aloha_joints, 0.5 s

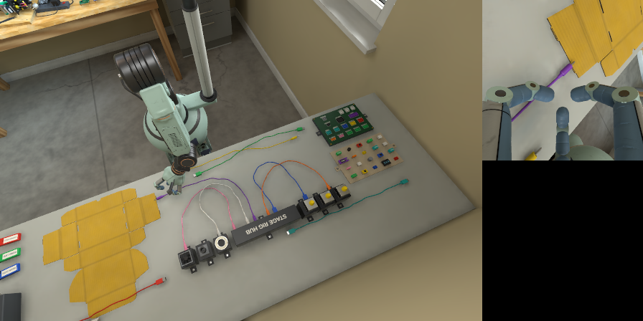R joints -4 21 142 105 -39 44, 282 -127 52, 1 -59 -80, -86 -42 30, 25, tips 0 -21 132, 18 10 133, -18 10 133. Torso joints 282. Base. Camera 742 89 1019, -42 13 -90, 38 92 -4
[-0.074, 0.363, 2.484, 1.840, -0.673, 0.774, 0.18, 0.000, -0.021, 0.132, 0.018, 0.010, 0.133, -0.018, 0.010, 0.133, 0.282, 0.000, 0.000, 0.000]

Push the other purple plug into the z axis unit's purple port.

[0.000, 0.438, 2.443, 1.774, -0.650, 0.826, 0.18, 0.000, -0.021, 0.132, 0.018, 0.011, 0.133, -0.018, 0.011, 0.133, 0.282, 0.000, 0.000, 0.000]
